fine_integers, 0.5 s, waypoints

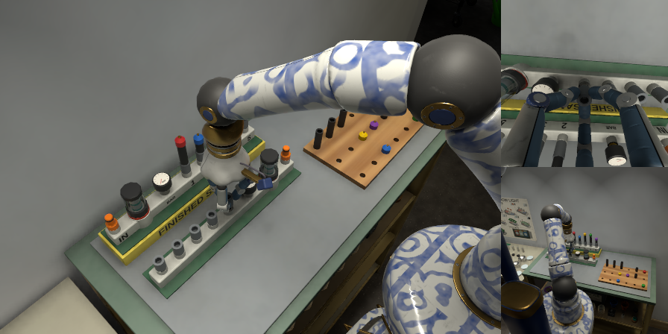R 516 242 94, 1 1 -100, 34 94 1, 15, tips 0 -16 145, 13 7 146, -13 8 146. Base. Camera 123 523 770, 48 -42 -77, -66 -75 -1
51573,24190,9415,5400,30901,124,1456,0,-1554,14549,1322,716,14574,-1316,773,14553,0,0,0

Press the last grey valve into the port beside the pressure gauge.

51616,24215,7338,5397,30894,132,17,0,334,13449,-993,-651,12929,1002,-505,13011,-1,0,0
